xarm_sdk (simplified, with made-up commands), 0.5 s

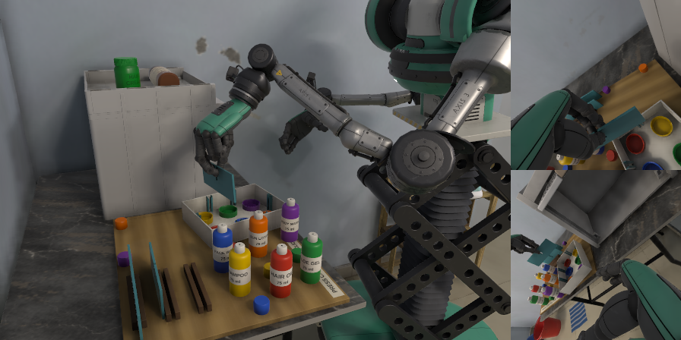R 305 -161 834, -4 98 -20, 93 -3 -37, 96, tips 15 -12 123, 21 106 124, 4 106 125, -13 107 122, -28 104 102. L 547 163 868, -2 4 -100, -90 -43 0, 0, tips 15 -40 123, 24 -52 125, 5 -52 124, -10 -42 56, -22 -42 51. Base. Camera 529 879 1146, -8 -93 -37, -100 8 1
right.set_servo_cartesian([304.9, -160.9, 834.0, -118.1, -65.5, 28.6])
right.set_gripper_position(850)
right.move_thumb(15.0, -12.0, 123.1)
right.move_index(21.1, 105.7, 124.2)
right.move_middle(4.0, 106.3, 125.3)
right.move_ring(-12.5, 106.7, 121.6)
right.move_little(-28.1, 104.4, 102.2)
left.set_servo_cartesian([546.7, 162.8, 868.4, -180.0, 2.8, -64.5])
left.set_gripper_position(0)
left.move_thumb(15.0, -39.9, 123.3)
left.move_index(23.6, -52.0, 125.1)
left.move_middle(4.9, -52.1, 124.4)
left.move_ring(-10.0, -42.2, 56.2)
left.move_little(-21.8, -41.6, 51.0)
base.move(0.0, 0.0, 0.0)

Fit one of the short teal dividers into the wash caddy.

right.set_servo_cartesian([304.9, -161.0, 833.8, -118.1, -65.5, 28.5])
right.move_thumb(14.9, -12.0, 123.1)
left.set_servo_cartesian([535.3, 108.3, 819.9, -179.9, 3.5, -61.4])
left.move_thumb(21.2, -76.9, 101.0)
left.move_index(17.6, -31.0, 114.1)
left.move_middle(5.0, -35.3, 113.5)
left.move_ring(-9.9, -43.2, 55.2)
left.move_little(-21.1, -40.7, 51.6)
base.move(0.1, -0.1, 0.0)
